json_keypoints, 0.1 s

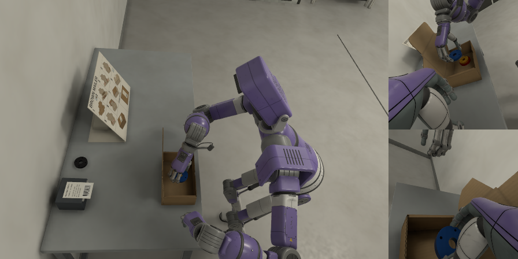R 444 86 913, 0 0 -100, 60 80 0, 59, tips 15 6 125, 21 79 125, 4 81 125, -13 76 121. L 401 349 964, 0 0 -100, -39 92 0, 41, tips 15 -19 124, 21 -75 125, 4 -75 125, -12 -76 121. Base. Camera 537 754 2054, -11 -63 -77, -99 4 11
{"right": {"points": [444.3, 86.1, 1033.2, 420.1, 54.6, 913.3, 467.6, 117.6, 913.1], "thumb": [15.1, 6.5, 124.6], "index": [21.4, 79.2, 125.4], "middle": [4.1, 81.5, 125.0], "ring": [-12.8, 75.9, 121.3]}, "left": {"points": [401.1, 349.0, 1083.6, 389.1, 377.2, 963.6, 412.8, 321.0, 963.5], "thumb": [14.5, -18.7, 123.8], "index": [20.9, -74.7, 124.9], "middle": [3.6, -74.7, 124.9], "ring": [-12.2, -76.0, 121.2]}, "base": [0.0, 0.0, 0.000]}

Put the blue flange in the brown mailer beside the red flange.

{"right": {"points": [445.2, 85.8, 1016.2, 425.5, 60.2, 896.3, 464.0, 111.3, 896.1], "thumb": [17.1, 49.4, 115.6], "index": [20.3, 54.6, 119.7], "middle": [4.5, 65.7, 121.1], "ring": [-11.6, 71.1, 120.6]}, "left": {"points": [400.9, 349.0, 1083.8, 389.0, 377.2, 963.8, 412.6, 321.1, 963.7], "thumb": [14.6, -19.2, 123.9], "index": [20.9, -74.3, 124.8], "middle": [3.6, -74.3, 124.8], "ring": [-12.2, -75.2, 121.2]}, "base": [-0.2, 0.1, 0.000]}
